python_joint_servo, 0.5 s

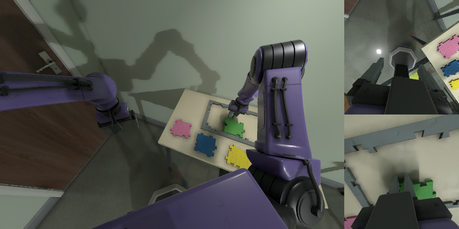R joints 127 18 -35 94 43 -41 -10, 429 -539 27, 3 -2 -100, -66 -75 -1, 17. L joints 163 3 29 115 4 -62 51, 414 90 227, 0 0 -100, 0 -100 0, 94. Torso joints 710. Base. Camera 121 -24 639, 58 -19 -79, -31 -95 0
right.servo_j([2.217, 0.314, -0.608, 1.644, 0.747, -0.710, -0.170])
right.gripper.move(0.017)
left.servo_j([2.851, 0.050, 0.498, 2.002, 0.062, -1.074, 0.898])
left.gripper.move(0.094)
torso.move(0.710)
base.move(0.000, 0.000, 0.000)

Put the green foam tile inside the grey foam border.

right.servo_j([2.181, 0.327, -0.597, 1.608, 0.746, -0.740, -0.147])
right.gripper.move(0.000)
